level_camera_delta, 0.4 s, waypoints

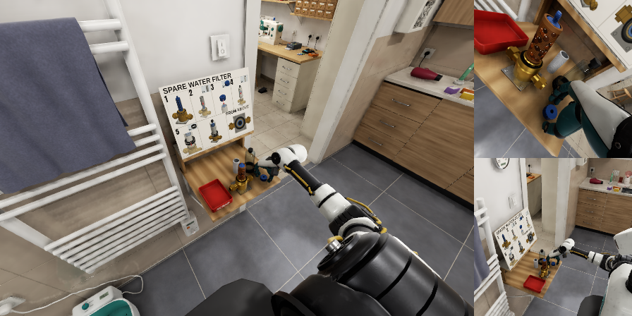R 130 668 571, 0 100 0, -76 0 65, 45, tips 14 17 125, 24 77 125, 6 77 126, -10 40 61, -22 39 55. Base. Head -35 43. Camera 684, 1 69 72, 100 -1 0

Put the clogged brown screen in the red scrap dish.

R489383495500514500499t500500500i499500500m500500500r500500504l500499504 B500500500
